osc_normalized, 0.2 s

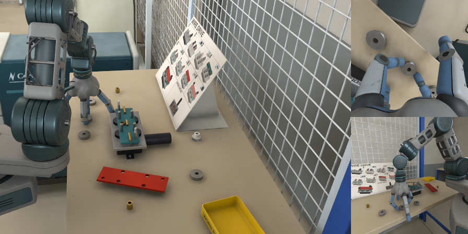R 410 203 17, 0 0 -100, 43 90 0, 39, tips 0 -30 157, 100 0 155, 0 28 157, -97 0 156. Base. Camera 24 -908 773, 48 69 -54, 84 -54 6

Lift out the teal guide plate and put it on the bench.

[0.000, 0.000, 0.068, 0.000, 0.000, 0.000, 0.52, 0.000, 0.007, 0.004, 0.074, 0.000, -0.053, 0.000, -0.006, 0.003, -0.082, 0.000, -0.056, 0.000, 0.000, 0.000]
